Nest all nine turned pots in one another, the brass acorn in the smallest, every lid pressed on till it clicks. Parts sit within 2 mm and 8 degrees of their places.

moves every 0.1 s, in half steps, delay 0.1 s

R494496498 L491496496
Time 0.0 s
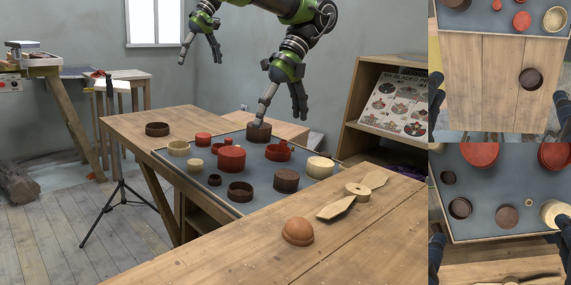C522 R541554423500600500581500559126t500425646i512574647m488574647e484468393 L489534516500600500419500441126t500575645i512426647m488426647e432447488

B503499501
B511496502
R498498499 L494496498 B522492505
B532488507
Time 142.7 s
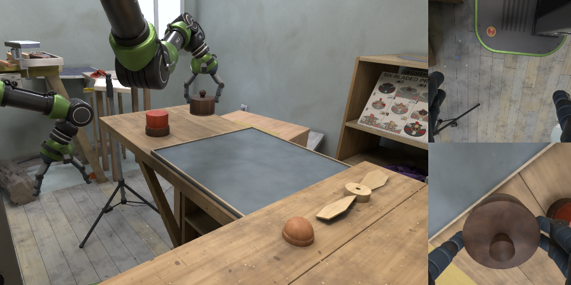C522 R490565510500600500401500489079t500453645i512549647m488549646e460527424 L387626458500600500422500438126t500575645i512426647m488426647e342530421

R376498510499500502500
R380498512
R388498512
R403500510
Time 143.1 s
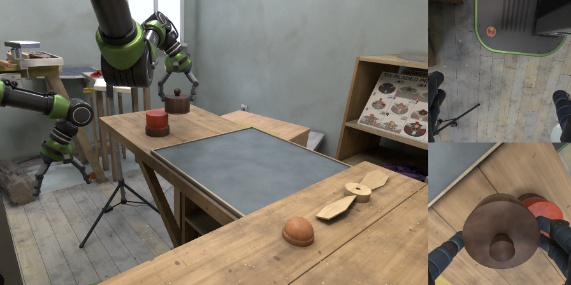C522 R468565512499600500401499489079t500453645i512549647m488549646e452527426 L387626458500600500422500438126t500575645i512426647m488426647e342530421

R429504506
R453508502
R476506500
hold
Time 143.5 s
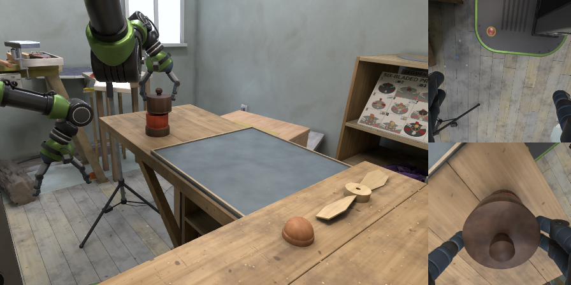C522 R454566514499600500401499489079t500453645i512549647m488549646e446525427 L387626458500600500422500438126t500575645i512426647m488426647e342530421

hold
hold
R501500498
R501504498
R501508498
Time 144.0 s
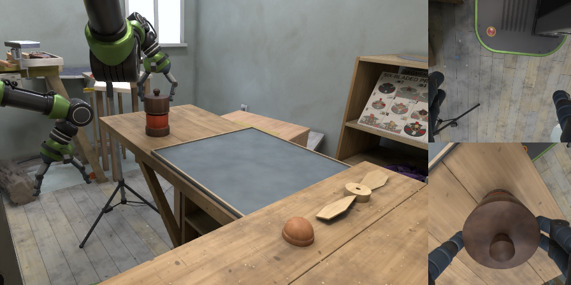C522 R453567514499600500401499489079t500453645i512549647m488549646e445525428 L387626458500600500422500438126t500575645i512426647m488426647e342530421

R501510498
R499508497
R499506497
R499506497
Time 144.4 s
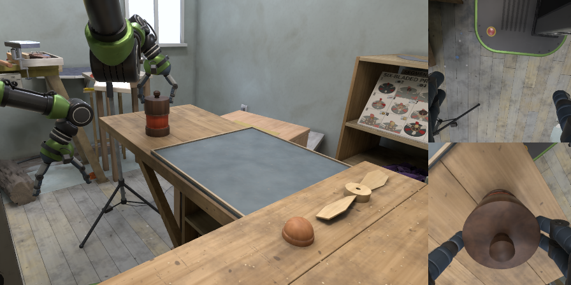C522 R453569514499600500401499489079t500453645i512549647m488549646e445525427 L387626458500600500422500438126t500575645i512426647m488426647e342530421

R499508497
R502508496
R502506496
hold
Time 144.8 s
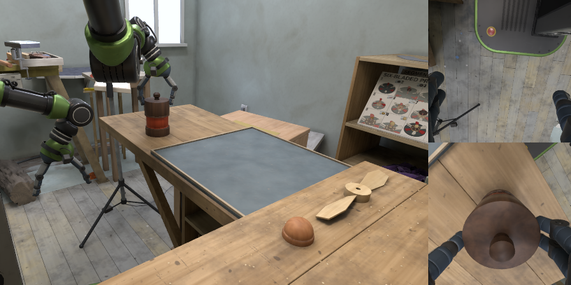C522 R453570514499600500401499489079t500453645i512549647m488549646e445525427 L387626458500600500422500438126t500575645i512426647m488426647e342530421

R499500497
hold
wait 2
R501518498
R501538498
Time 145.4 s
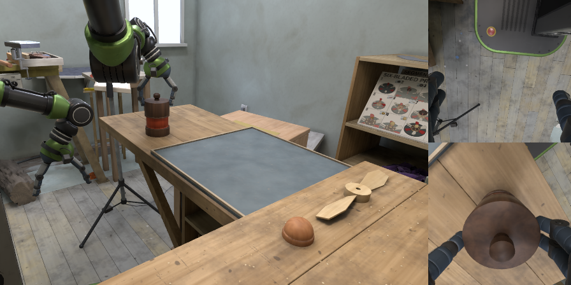C522 R453571514499600500401499489079t500453645i512549647m488549646e445525427 L387626458500600500422500438126t500575645i512426647m488426647e342530421

R499554497
R499554497
R499542497
R501528498
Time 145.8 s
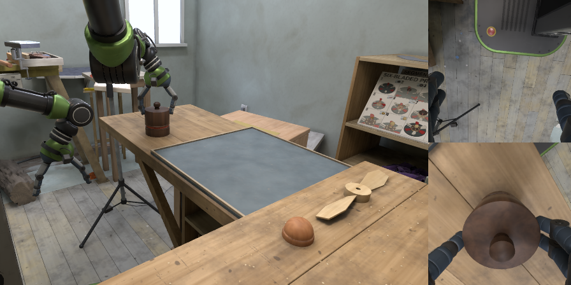C522 R453580514499600500401499489079t500453645i512549647m488549646e446526427 L387626458500600500422500438126t500575645i512426647m488426647e342530421

R501520498
R500520496
R500520496
R500518496500500500500
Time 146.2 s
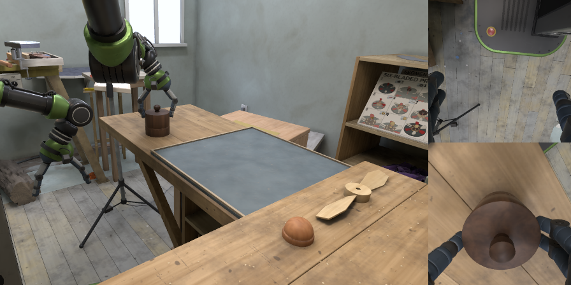C522 R453581514499600500401499489079t500453644i512549646m488549646e446526427 L387626458500600500422500438126t500575645i512426647m488426647e342530421

hold
hold
R502508496t500527496i500477498m500477498
R502498496498498499500t500509500i500492500m500492500
R502498496t500499500i500501500m500501500
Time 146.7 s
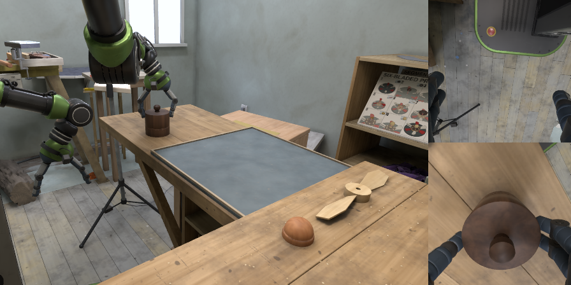C522 R453581514499600501401499489079t500453644i512549646m488549646e446526426 L387626458500600500422500438126t500575645i512426647m488426647e342530421

R500498496t500498500i500502500m500502500
Rt500497500i500503500m500503500
Rt500496500i500504500m500504500
Rt500488500i500509500m500510500
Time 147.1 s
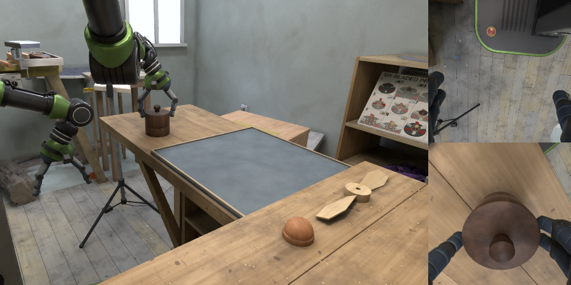C522 R453581514499600500401499488085t500450644i512552646m488552646e445526426 L387626459500600500422500438126t500575645i512426647m488426647e342530421

R501496498t500490501i500506500m500507500
R500484500t500494501i500503500m500503500
R501468498500502500500
R501446494
